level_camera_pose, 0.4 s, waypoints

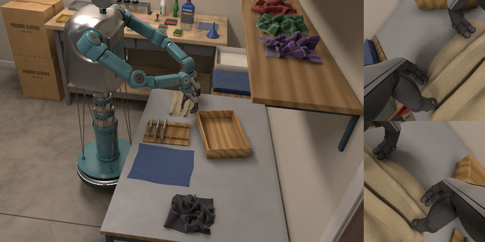R 103 1135 1662, -33 95 2, 94 33 -5, 44, tips 15 17 124, 21 76 126, 4 76 125. L 124 1135 1825, -32 94 7, -93 -33 19, 44, tips 15 -17 124, 21 -76 125, 4 -76 125. Base. Camera 1960, 4 59 80, 100 -6 0
R526784666467595502594533495044t500500500i500500500m500500500 L531784706468594507407467519044t500500500i500500500m500500500 B500500500

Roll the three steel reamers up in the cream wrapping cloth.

R526784665475597501597525494044m500499500 L532785706475597506405474519044t500501500i500499500
